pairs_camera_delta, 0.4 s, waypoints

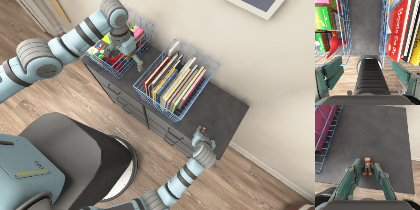R 223 138 733, 27 -17 95, 87 47 -16, 35. L -126 -185 638, -2 33 94, 80 56 -18, 120. Camera 768, 2 -33 -94

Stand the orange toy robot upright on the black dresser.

R: position x=-10 y=+10 z=+6 rotation rx=-0.1 ry=+0.2 rz=+2.1 grip=-9 | L: position x=+1 y=+0 z=+0 rotation rx=+0.1 ry=+0.0 rz=+0.0
